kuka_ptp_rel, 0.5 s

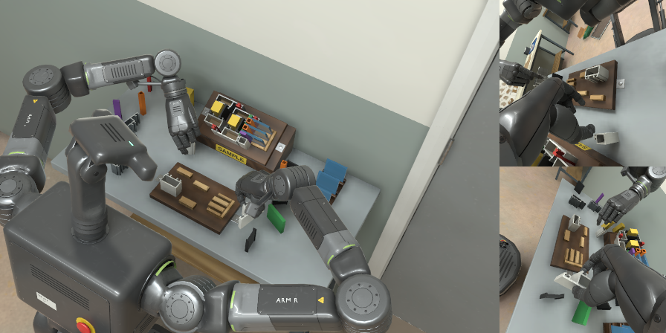R joints 141 65 -121 126 120 -52 -22, 383 -174 119, -1 0 -100, 30 95 -1, 13, tips 15 28 124, 15 66 125, 6 45 63, -10 42 56, -22 42 51. L joints 100 34 -83 82 128 -87 -98, 492 87 89, 15 -20 -97, 80 60 0, 25, tips 15 -19 124, 15 -74 126, 6 -43 75, -10 -40 66, -21 -39 60. Torso joints 185. Base. Camera -345 -509 1277, 57 27 -78, 50 -86 7

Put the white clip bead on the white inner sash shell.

R: PTP_REL {A1 2.83, A2 -11.10, A3 -0.03, A4 7.82, A5 -23.40, A6 6.21, A7 47.54}
R: GRIP(0.0)
L: PTP_REL {A1 -1.08, A2 -6.90, A3 1.39, A4 -15.36, A5 -0.74, A6 -12.15, A7 -20.82}
L: GRIP(25.4)
